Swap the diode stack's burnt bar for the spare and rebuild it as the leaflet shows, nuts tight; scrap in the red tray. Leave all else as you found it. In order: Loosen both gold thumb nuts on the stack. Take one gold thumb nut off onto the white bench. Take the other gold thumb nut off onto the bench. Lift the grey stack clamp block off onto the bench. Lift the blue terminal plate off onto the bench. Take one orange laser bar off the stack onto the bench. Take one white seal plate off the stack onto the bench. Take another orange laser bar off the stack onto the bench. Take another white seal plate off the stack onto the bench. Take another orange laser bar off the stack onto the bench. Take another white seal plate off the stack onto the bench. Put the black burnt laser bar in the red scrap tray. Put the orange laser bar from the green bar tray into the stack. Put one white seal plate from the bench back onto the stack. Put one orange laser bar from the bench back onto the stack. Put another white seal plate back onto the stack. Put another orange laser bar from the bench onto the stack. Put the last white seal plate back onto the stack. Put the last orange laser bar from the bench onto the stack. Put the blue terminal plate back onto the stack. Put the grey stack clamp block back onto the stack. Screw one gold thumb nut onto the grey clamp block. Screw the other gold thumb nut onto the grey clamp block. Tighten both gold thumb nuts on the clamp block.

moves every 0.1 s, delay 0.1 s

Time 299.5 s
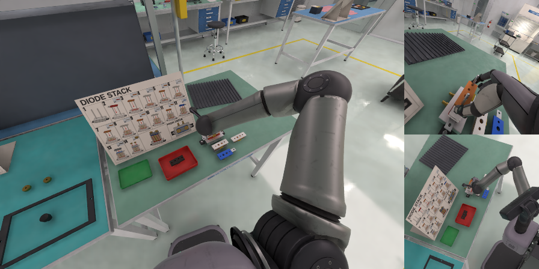C552 R514628360477589539587500550040t514506605i513579606m506538553r491536547e558544308 E482552

R499505499
R499505499
R499506499
R500506499
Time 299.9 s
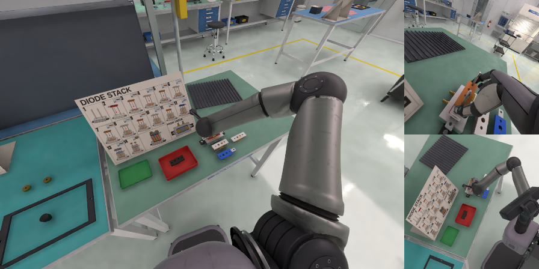C552 R514630360477589539587501550040t514506605i513579606m506538553r491536547e558545309 E482552

R500505499
R500505499
hold
hold
